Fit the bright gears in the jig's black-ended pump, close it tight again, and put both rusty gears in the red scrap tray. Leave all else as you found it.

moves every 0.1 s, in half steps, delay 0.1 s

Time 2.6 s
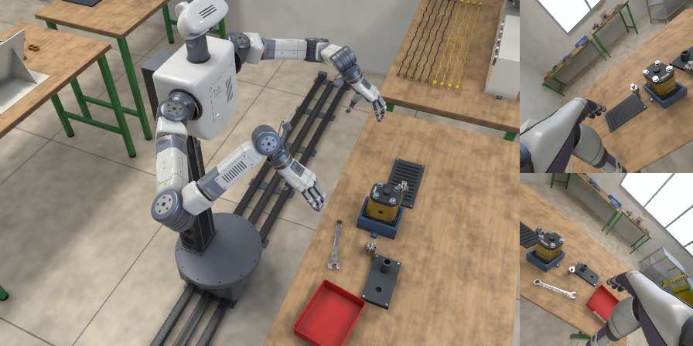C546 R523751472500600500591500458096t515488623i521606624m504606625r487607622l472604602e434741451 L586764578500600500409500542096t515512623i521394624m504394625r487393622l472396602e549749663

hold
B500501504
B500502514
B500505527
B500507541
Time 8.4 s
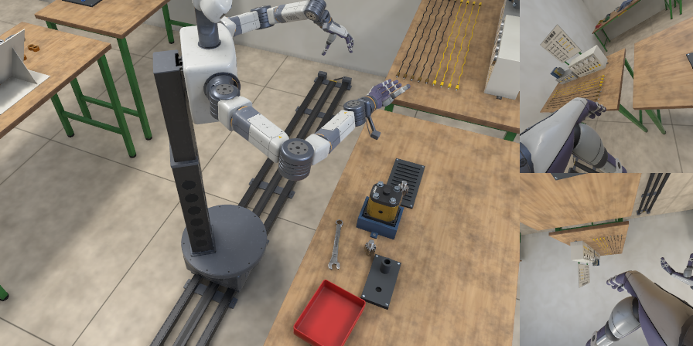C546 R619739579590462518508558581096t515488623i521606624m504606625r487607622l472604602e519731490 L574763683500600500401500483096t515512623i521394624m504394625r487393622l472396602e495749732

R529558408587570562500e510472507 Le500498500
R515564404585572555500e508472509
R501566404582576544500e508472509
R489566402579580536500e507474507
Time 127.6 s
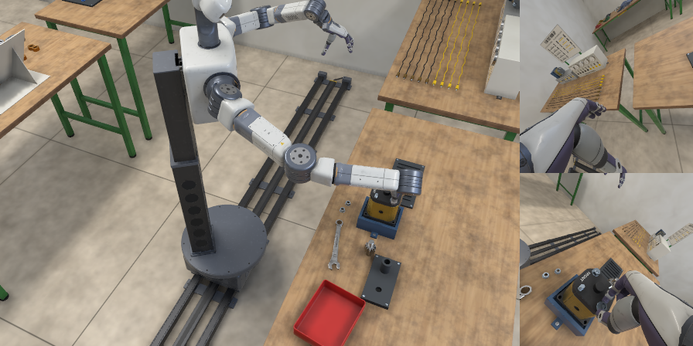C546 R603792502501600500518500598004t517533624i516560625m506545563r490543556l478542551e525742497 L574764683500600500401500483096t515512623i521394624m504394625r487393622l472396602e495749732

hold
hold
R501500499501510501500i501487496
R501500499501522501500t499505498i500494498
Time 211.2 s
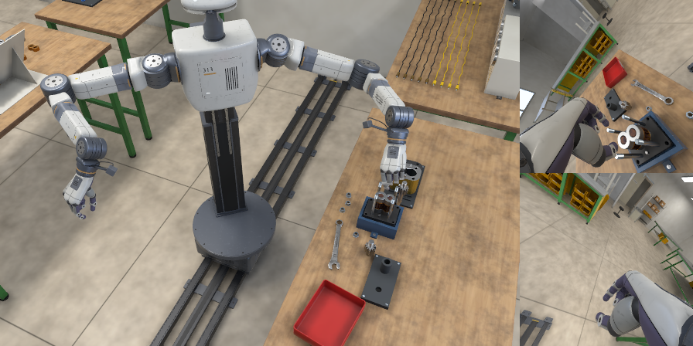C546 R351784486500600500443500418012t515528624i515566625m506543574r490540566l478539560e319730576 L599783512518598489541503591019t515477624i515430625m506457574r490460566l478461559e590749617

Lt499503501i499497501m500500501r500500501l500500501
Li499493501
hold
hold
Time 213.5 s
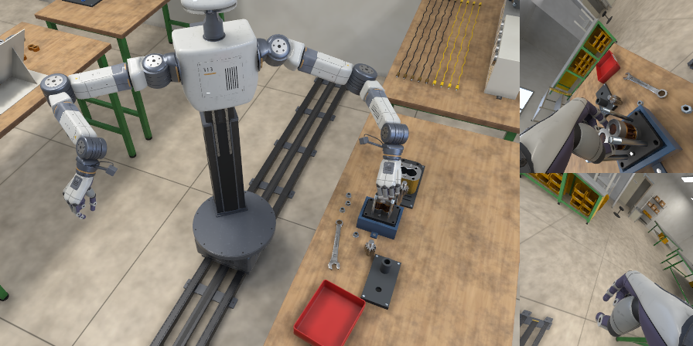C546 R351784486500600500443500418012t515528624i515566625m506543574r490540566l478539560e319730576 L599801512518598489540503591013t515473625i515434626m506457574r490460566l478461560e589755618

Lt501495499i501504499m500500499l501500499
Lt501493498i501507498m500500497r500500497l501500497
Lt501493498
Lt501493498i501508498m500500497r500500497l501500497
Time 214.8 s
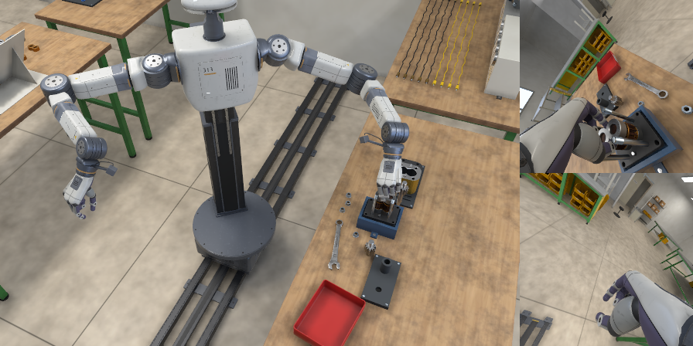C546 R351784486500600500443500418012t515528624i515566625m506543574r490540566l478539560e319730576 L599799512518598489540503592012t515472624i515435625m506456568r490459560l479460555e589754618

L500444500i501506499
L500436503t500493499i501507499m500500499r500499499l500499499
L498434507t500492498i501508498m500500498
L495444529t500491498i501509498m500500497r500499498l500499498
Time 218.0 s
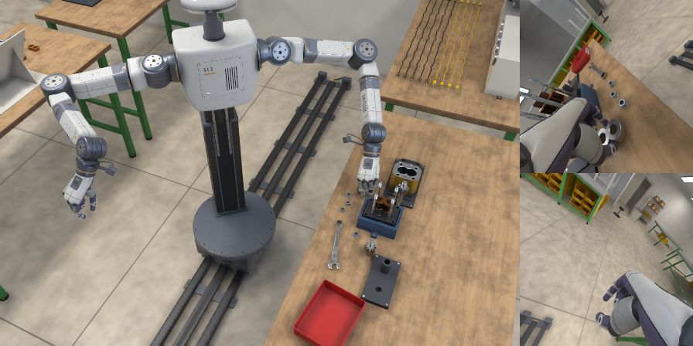C546 R351784486500600500443500418012t515528624i515566625m506543574r490540566l478539560e319730576 L592832548518598490540502591019t515477624i515429625m506456569r490459562l478460554e591743644

L500436500m500500502r500500502l500500502
L500452500m500500502
L500476500m500500502r500500502l500500502
Lm500500502
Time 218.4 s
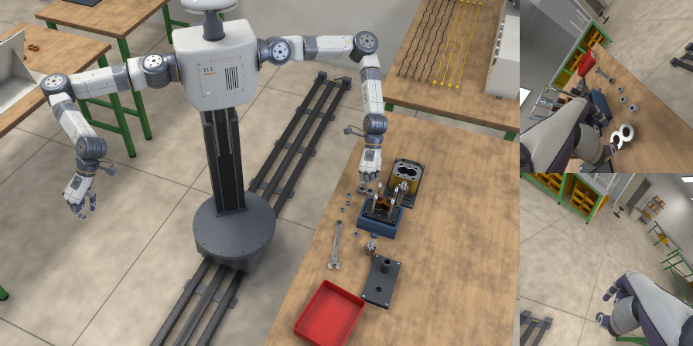C546 R351784486500600500443500418012t515528624i515566625m506543574r490540566l478539560e319730576 L592822548518598489540502591019t515477624i515429625m507456571r490460564l478460557e592737646

Ll501500501
Lm500500502
L500496500
L500474500
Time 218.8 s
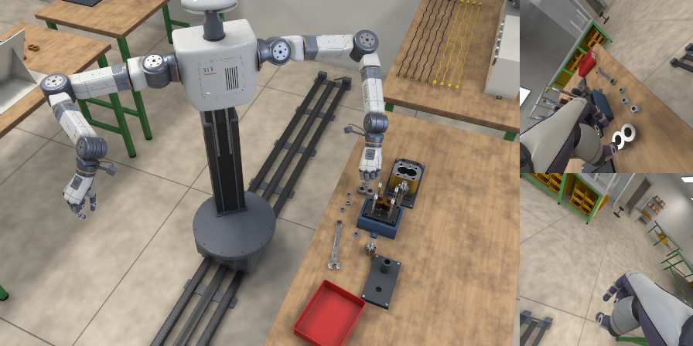C546 R351784486500600500443500418012t515528624i515566625m506543574r490540566l478539560e319730576 L592820548518598490540502591019t515477624i515429625m507456573r490459566l479461559e592736646

L500446500
L500412500
L500390500
L500378500
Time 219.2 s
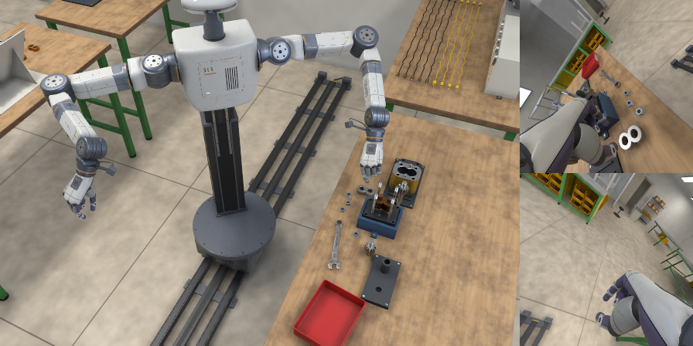C546 R351784486500600500443500418012t515528624i515566625m506543574r490540566l478539560e319730576 L592811548518598490540502591019t515477624i515429625m507456574r490459566l479460559e592731649

L500382500
L499404501
L500428500
L500462500
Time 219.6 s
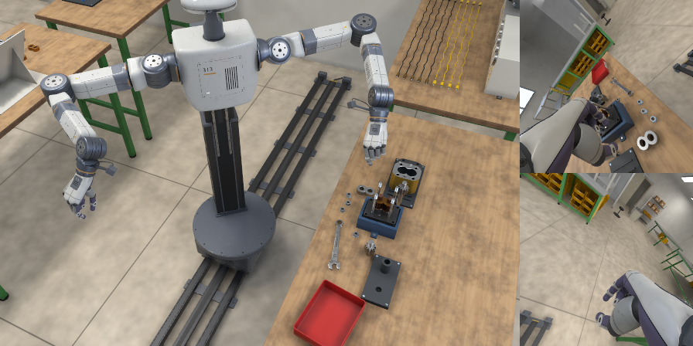C546 R351784486500600500443500418012t515528624i515566625m506543574r490540566l478539560e319730576 L592788548518598489540503592019t515477624i515429625m507456574r490459566l479460559e590722653

hold
hold
hold
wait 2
B500499505
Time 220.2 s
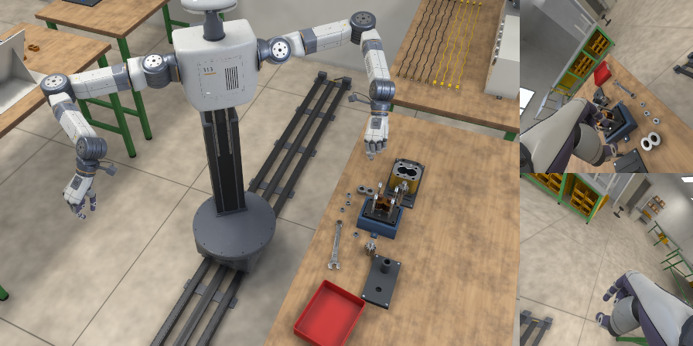C546 R351784486500600500443500418012t515528624i515566625m506543574r490540566l478539560e319730576 L592783548518598490540502591019t515477624i515429625m507456574r490459566l479460559e590721654

B501499512
B503498522
B504497531
B505495540
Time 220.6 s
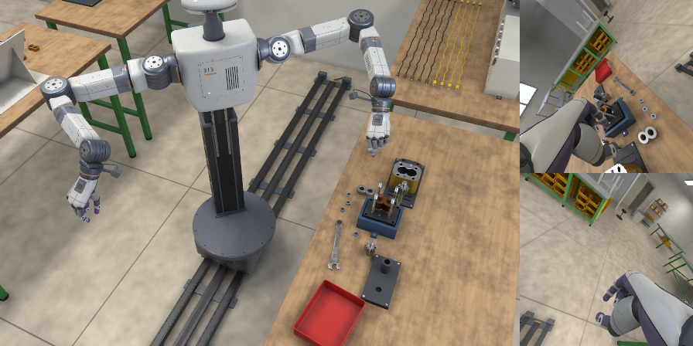C546 R357783481500600500447500415012t515528624i515566625m506543574r490540566l478539560e320730572 L595783554518598490536502593019t515477624i515429625m507456574r490459566l479460559e589721658

B506494548
B507494554
B508493562
B508491568
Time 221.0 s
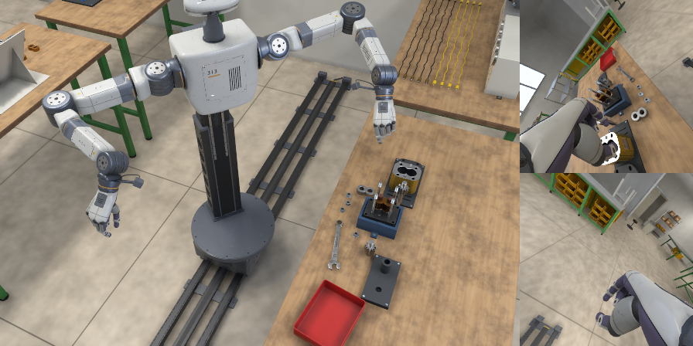C546 R379784466500600500459500409012t515528624i515566625m506543574r490540566l478539560e329730552 L604783572519598493522503597019t515477624i515429625m507456574r490459566l479460559e583721673

B508489573
B508488577
B508487581
B508487583
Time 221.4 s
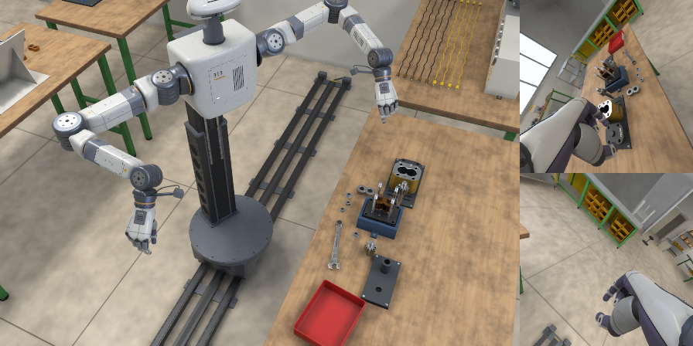C546 R413784450500600500480500402012t515528624i515566625m506543574r490540566l478539560e345730524 L610784602520598497501503600019t515477624i515429625m507456574r490459566l479460559e569721696

B507486585
B506485586
B505485584
B504485582
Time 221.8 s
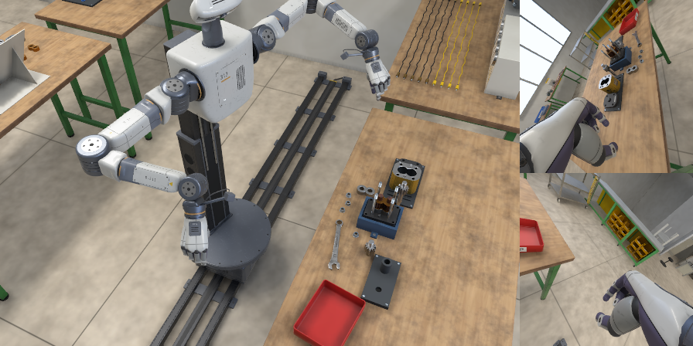C546 R455784442500600500505500400012t515528624i515566625m506543574r490540566l478539560e371730496 L608784637520598502476503597019t515477624i515429625m507456574r490459566l479460559e545721718

B503486580
B502486577
B501487571
B500488567
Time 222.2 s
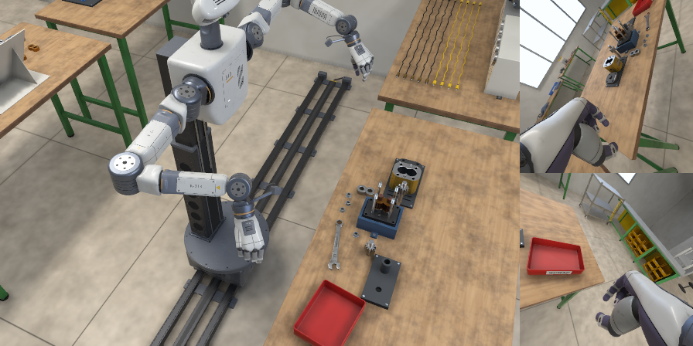C546 R488784443500600500525500403012t515528624i515566625m506543574r490540566l478539560e399730477 L599783666520598506457503590019t515477624i515429625m507456574r490459566l479460559e517721733

B499490560
B499491553
B500493546
B500494538
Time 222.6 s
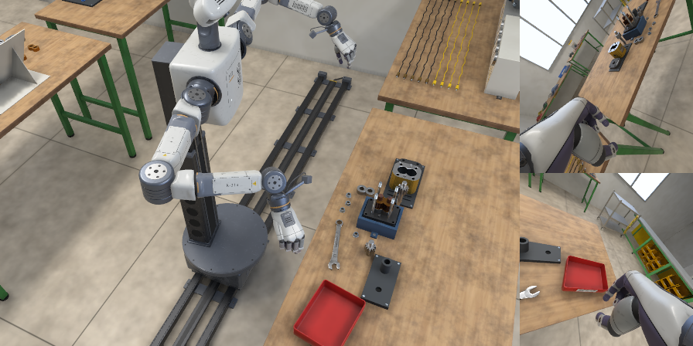C546 R516783450500600500542500409012t515528624i515566625m506543574r490540566l478539560e422730468 L585783689518598510441503581019t515477624i515429625m507456574r490459566l479460559e492721741

B499496529
B499497520
B499498511
hold
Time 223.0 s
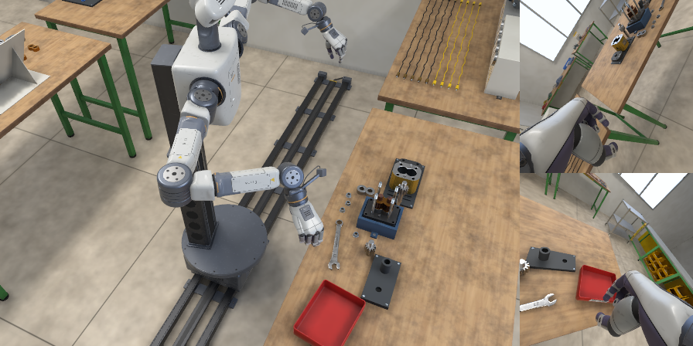C546 R530784457500600500551500414012t515528624i515566625m506543574r490540566l478539560e435730465 L576784701517598512434503575019t515477624i515429625m507456574r490459566l479460559e479721744

hold
hold
hold
hold
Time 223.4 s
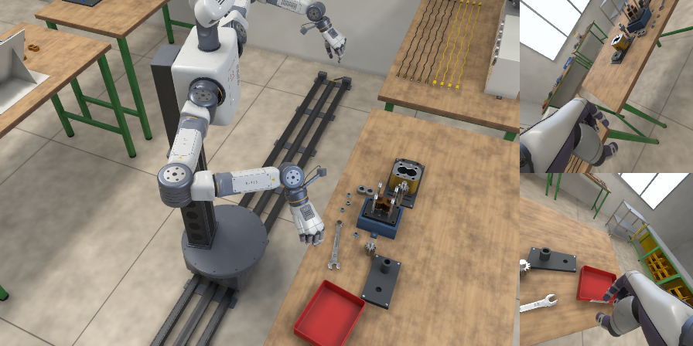C546 R531784456500600500551500414012t515528624i515566625m506543574r490540566l478539560e435730465 L576784701517598512434502575019t515477624i515429625m507456574r490459566l479460559e478721744

hold
hold
hold
hold
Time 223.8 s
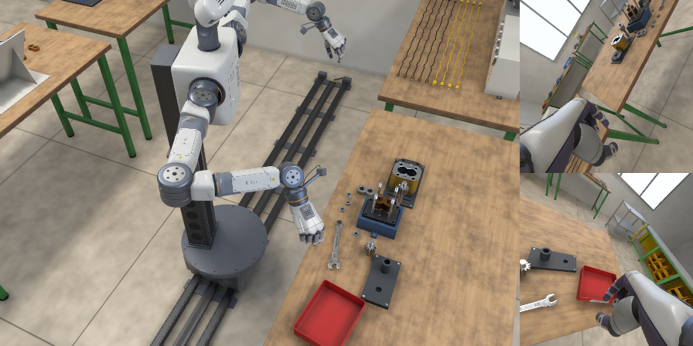C546 R530784457500600500551500414012t515528624i515566625m506543574r490540566l478539560e435730465 L575784701517598512434502575019t515477624i515429625m507456574r490459566l479460559e478721744

Rt500498501i500502501m500500501
Rt500490502i500511502m499501512
Rt500477502i501524502m498514534
Rt500467499i504531499m499543546
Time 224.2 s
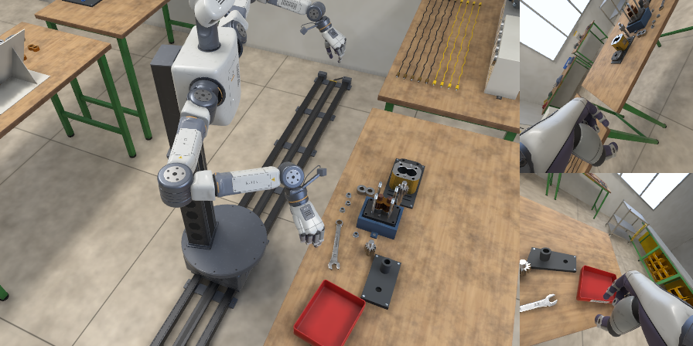C546 R531784457500600500551500414022t515522626i515575627m506543583r490540566l478539560e435730465 L575784701517598512434502575019t515477624i515429625m507456574r490459566l479460559e478721744

Rt500471497i507526497m500554536
Ri507514497m502543515
Rm502525501
Rm501511499
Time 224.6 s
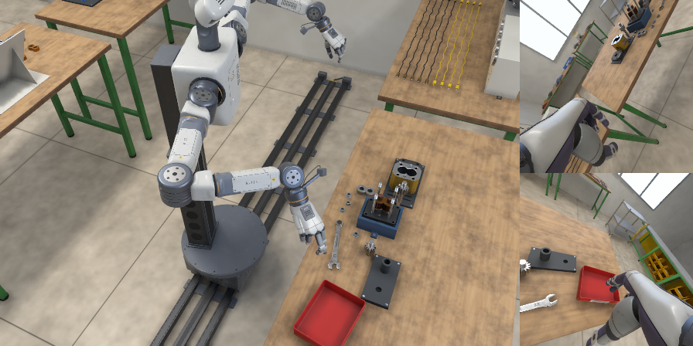C546 R531784457500600500551500414096t515489623i523604625m506599626r490540566l478539560e435730465 L575784701517598512434502575019t515477624i515429625m507456574r490459566l479460559e478721744

hold
R507500507500496500500t500513501i500490501m500489500
R526500522496484501500t500516501i500488501
R548500543494468503500t500513500i500488500m500489500
